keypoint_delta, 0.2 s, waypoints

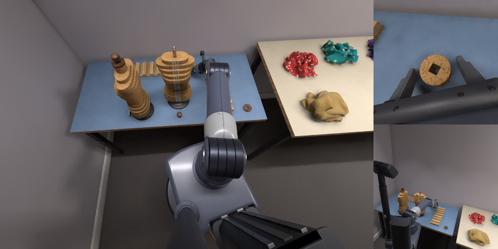R 55 855 864, -41 68 60, 82 0 57, 78. Base. Camera 876, 0 91 42, 100 0 0

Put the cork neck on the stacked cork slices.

R500500500501500501501499500 B500500500
